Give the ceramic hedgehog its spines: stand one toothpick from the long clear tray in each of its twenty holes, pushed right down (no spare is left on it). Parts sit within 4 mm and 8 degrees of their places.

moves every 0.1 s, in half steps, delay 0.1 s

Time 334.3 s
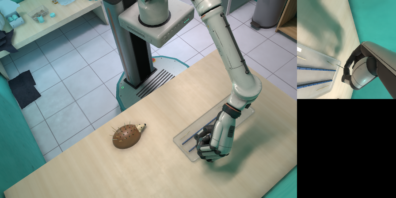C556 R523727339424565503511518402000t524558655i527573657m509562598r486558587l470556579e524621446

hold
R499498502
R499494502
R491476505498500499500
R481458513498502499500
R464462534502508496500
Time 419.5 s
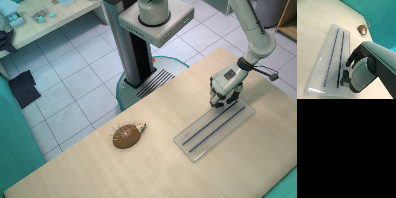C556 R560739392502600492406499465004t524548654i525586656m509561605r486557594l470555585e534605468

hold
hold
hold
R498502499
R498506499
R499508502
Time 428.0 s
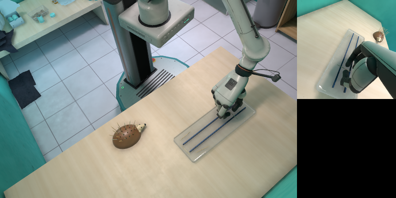C556 R565740382512599492417505444004t524548655i525585657m509562598r486557586l469557579e531604466

R494478504503492499500t501507498i501495498m500500505r500501506
R489476506503486497500t500503500i500497500m500500504r500502505
R484484506504482495500t501504498i501496498m500501500r500501501
R487494505504484495500t501508496i502491495m500500496r500501497l501501497
R492500503503490497500t500499500i500498499m500500501r499500500l501500500
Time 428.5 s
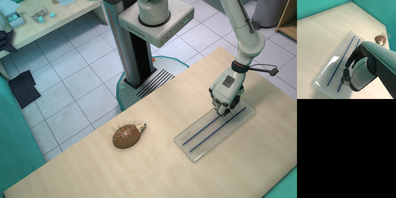C556 R563736383514599497424509436000t525554653i526580656m509562604r486557593l470555584e527599469

R497498503501496498500t499497502i499502502r500500501
Rt499495503
Rl500500501
R500500500
R500506500498502499500
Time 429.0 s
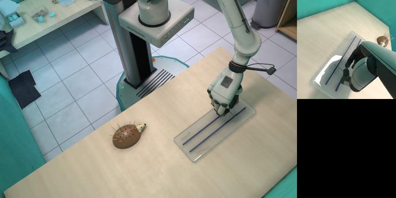C556 R562736383515599498426510433000t524553655i526580657m509561605r486557594l470555584e525598469

R499514502
R498516504497502497500
R497514501
R497510501
R499506502
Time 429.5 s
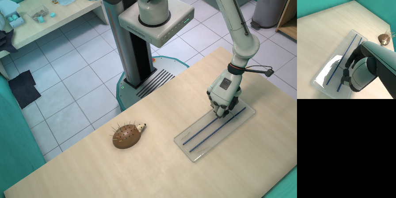C556 R562739383517598496425510434000t524553655i526580657m509561605r486557594l470555585e526599468

R499504502
R497504501
hold
hold
Rt500503500i500497500
Rt500505500i501495500
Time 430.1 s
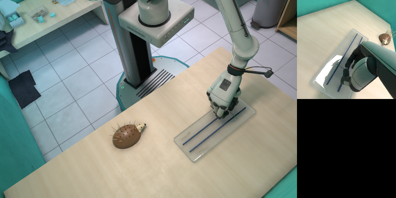C556 R563740383517598496425510434000t525553655i526580657m509561605r486557594l470555585e527600467

hold
R499500502t499504500i500495500
Rt499500499i500498499
Rt500507496i501492495m500500497r500500497l500501498
Rt502515492i503484490m500499495r500500496l501500496
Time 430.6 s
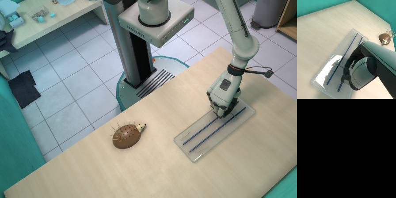C556 R563740383517598496425510434000t525557654i526576657m509561605r486557594l470555585e527600467

Rt502518491i503483490r500500496l501501496
Rt502516492i503485491m500500495r500500496l501501496
Rt501512494i500490494m500500495r500500496l501501496
Rt502514492i501488492r500500496
R497496501t503513493i503488493m500500496r500501496l500501497
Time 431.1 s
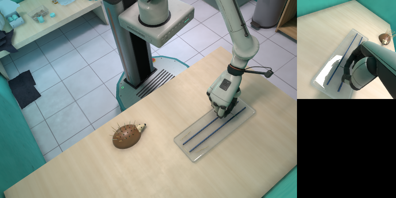C556 R563741383517598496425510434000t524559654i527573656m509561598r486557588l470557579e527600467

R497490501t502510495i502491495m500500496r500501496l500501497
R502484496i500491495m500501497r499501497
R505478494t502507496i501494497m500502498r499502498l500501498
R507474490t501505497i500496498
R508474488t501502498i500499499m500501501r500501500l500500501
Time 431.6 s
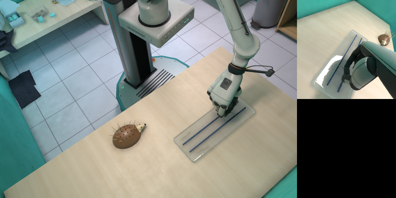C556 R563738383517598496425510434000t524559654i527573656m509562593r486558583l469558575e526599468

R506484492m500500503r500500502l501499502
Rm500499504r500499503l501499503
hold
Rm499500503r500499503l501499502
R496492500500502500500
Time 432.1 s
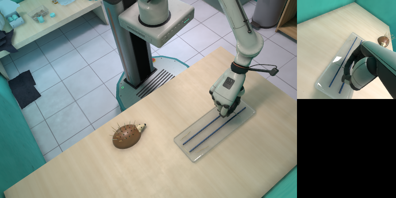C556 R564735381517598496425510434000t524558654i527573655m510562596r486559585l470558577e526599468

R486472498504510500500
R475450497509520500500m500500501l500500501
R466448498516526499500
R460460495519530498500m500500501
R457468493521532498500m500500502r500500501
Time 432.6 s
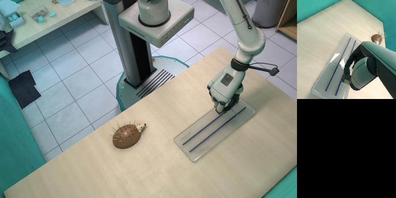C556 R560726381517599500417514445000t524558654i527574655m509562597r486558587l470557579e523597469

R456472495522534499500l501500501
R456476495521532497500r500500501
R454478494521532497500r500500501
R454480494521532497500m500501501l500500501
R454482494522532495500
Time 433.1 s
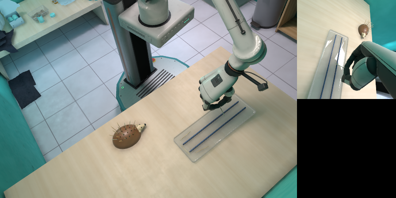C556 R549719380522597512406524477000t524558654i527574655m509561599r486558588l470557580e518599463

R456484495521532492500
R453484496521532492500m500500501
R453484496521532492500
R453486496519530491500
R453488496519530491500r500500501
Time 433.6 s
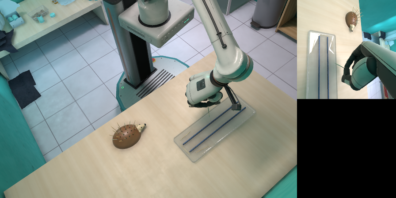C556 R537714379533592522406531512000t524558654i527574655m509562600r486558589l469557581e512603455

R453488498520532489500
R454488499519532487500
R454490499517532486500
R454490499517530486500
R454490499517530486500
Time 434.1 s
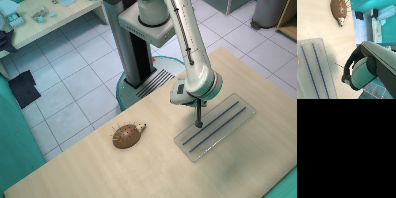C556 R526711378550583524418536545000t524558654i527574655m509562600r486558589l469557581e502608447

R453492501516530485500
R455492501516530485500
R455492501515532483500
R455492501515532483500
R454492503512530483500
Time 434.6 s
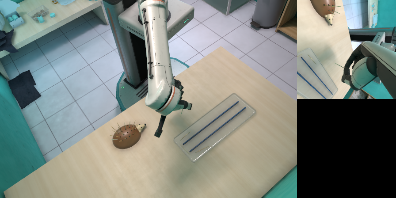C556 R515708377568571518441537572000t524558654i527574655m509562600r486558589l469557581e490612443

R454494503510530483500
R456494504511532481500
R457494502511532481500
R459494503509530480500r500500499
R458494505507532481500
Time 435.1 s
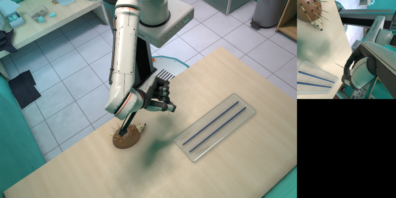C556 R504706376582558503472536589000t524558654i527574655m509562600r486558589l469557581e478614442

R458494505507532481500l501500499
R460494506507532481500
R461498504505532480500
R461498504503532479500
R460498506502532481500
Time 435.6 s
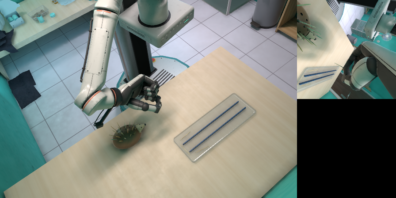C556 R493704375588542479507532595000t524558654i527574655m509562600r486558589l470557580e466613445

R462498507502532481500
R464498506502534481500l500500501
R463500505499534482500
R464498506499532482500r500500501
R465498504499532482500
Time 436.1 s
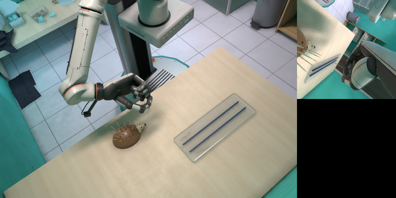C556 R482703374584527452541526587000t524558654i527574655m509562600r486558589l470556580e455611451

R465500504499534484500
R467502505497534483500
R470502504497534483500
R470504504496534485500
R468504503495534487500
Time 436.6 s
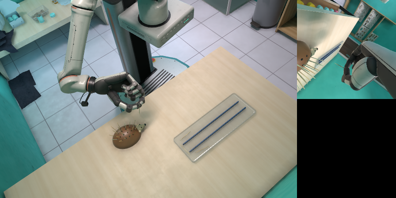C556 R472703373568513428570517569000t524558654i527574655m509562600r486558589l470556581e448610457

R469504501493534486500
R471506500493534486500
R475508502495534487500
R484504501497522492500
hold
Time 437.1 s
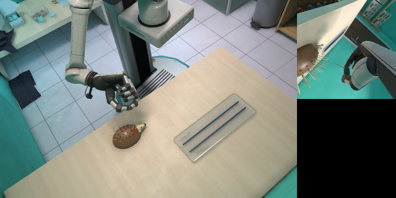C556 R462704372542501409590509542000t524558654i527574655m509562600r486558589l470556581e443609461

hold
Rr500500499
Rm500500499l500500499
hold
R504498502r500500499
R505498503l501500499
hold
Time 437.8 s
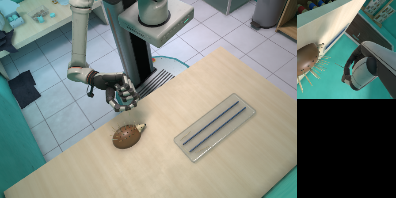C556 R462704372539500408592509539000t524558654i527573655m509562599r486558588l469556580e443609461

hold
hold
R489506499498514495500r499500499
R478512496494530489500
R473518496492536488500
R473520496492536490500
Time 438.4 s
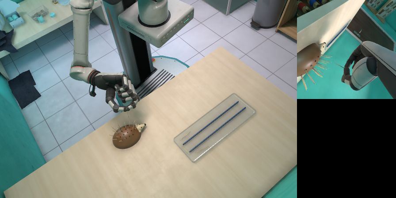C556 R459705371529497404595505529000t524558654i527573655m509562599r486558587l470556579e442610462

R478532494493532492500r500500501
R484538491496524494500l500500501
R494526495497514497500m499500501
R498508499r500500501
hold
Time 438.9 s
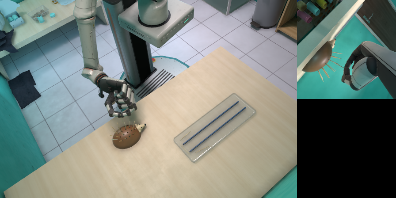C556 R452713369505491401600499505000t524558654i527573655m509561599r486558588l469556580e439616458

R502498501
Rm500501500r500500499
R502502501m500501499l501500499
R502506501
R502510501
R502510501
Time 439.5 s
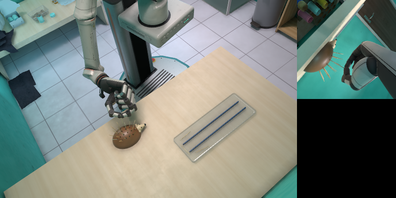C556 R452714369504491401600499505000t524558654i527574655m509562599r486558588l470556580e439617458

R501508503
R501508503
R500508500
R500508500
R502506501
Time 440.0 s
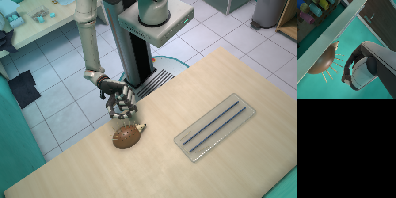C556 R452716369504491401600499505000t524558654i527574655m509562599r486558588l470556579e438619457

R502504501
R503504499
hold
R502504501
hold
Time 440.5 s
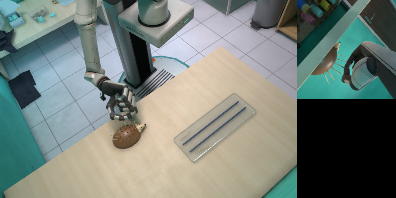C556 R452718368505491401600499505000t524558654i527574655m509562599r486558588l470556579e437620456

R500504500
R501504498
R503504499
R502502501
R502502501
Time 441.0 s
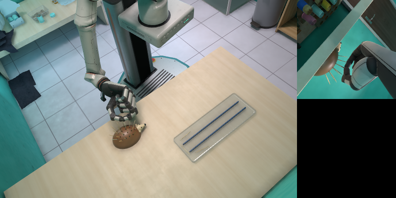C556 R452719368505491401600499505000t524558654i527574655m509562599r486558588l470556579e437622455

hold
hold
hold
Rt500501500i500499500
Rt500501500i500499500
Rt500499500i500501500
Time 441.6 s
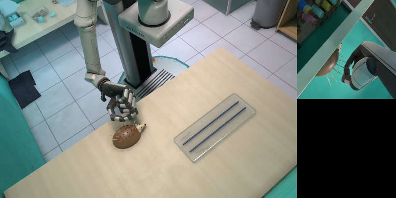C556 R452720368504491401600499505000t524558654i527574655m509562599r486558588l470556579e437622455

Rt500498500i500502500
Rt500497500i500503500
Rt500496500i499504500
Ri499505500m500500503r500500503l500500502
Ri499504501
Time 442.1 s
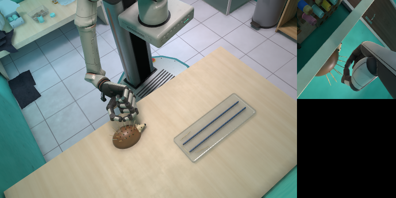C556 R452720368504491401600499505000t524555654i527576655m509562599r486558588l470556579e437622455

Rt500499500m500500503l500500502
Rt500499501m500500503r500500503l500500502
Rm500500503r500500503l500500502
hold
R501496503m500500502l501499502
